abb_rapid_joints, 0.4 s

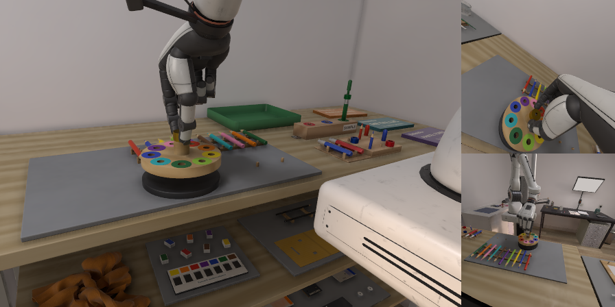R joints -43 2 136 -73 37 92, 460 249 114, 2 -1 -100, 99 -10 2, 17, tips 22 39 177, 23 92 179, 10 63 99, -14 59 89, -30 58 80. Torso joints 507. Base. Camera -51 464 273, 79 -50 -35, -52 -85 4
MoveAbsJ [-43.0,1.6,135.9,-72.9,36.7,92.2], vmax, fine, tool0;
g_MoveTo 16.7;
Set_thumb [22.4,39.3,176.7];
Set_index [23.4,91.6,179.4];
Set_middle [9.5,63.0,98.8];
Set_ring [-13.7,58.8,88.5];
Set_little [-30.3,57.8,79.9];
Set_torso [506.5];
Set_base [0.0,0.0,0.0];

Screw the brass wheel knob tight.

MoveAbsJ [-42.9,1.7,135.9,-72.9,36.6,92.2], vmax, fine, tool0;
g_MoveTo 0.0;
Set_thumb [4.4,52.0,176.7];
Set_index [39.8,80.1,178.6];
Set_middle [9.5,62.9,98.8];
Set_ring [-13.8,58.7,87.8];
Set_little [-29.9,57.8,79.9];
Set_base [-0.1,0.0,0.0];
